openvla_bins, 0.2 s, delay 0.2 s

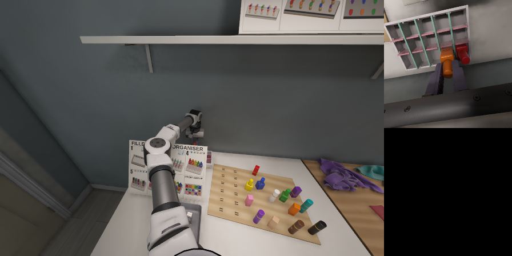R 18 111 872, -1 82 57, -100 -6 7, 17. Base. Camera 713, 0 -82 -57

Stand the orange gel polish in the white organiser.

128 137 134 128 128 128 0 128 128 128
